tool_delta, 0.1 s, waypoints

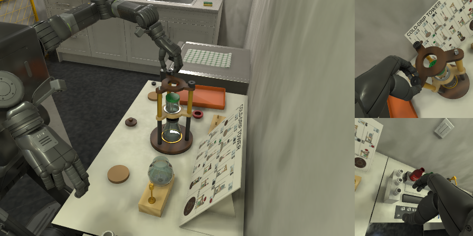R -220 461 364, 0 100 0, 83 0 -55, 69, tips 16 5 124, 21 90 125, 4 89 125, -10 40 66, -21 39 60. L -12 486 948, -1 100 0, -93 -1 37, 18, tips 17 -31 124, 24 -65 125, 5 -64 125, -10 -41 57, -22 -41 52. Base. Camera 803, 3 61 79, 100 -4 0

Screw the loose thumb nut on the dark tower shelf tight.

R500501500500500500499t500500500m500499501r500500500l500500500 L500500500500500516486t503460479i496522491m500518491r500499499l500499499 B500499500
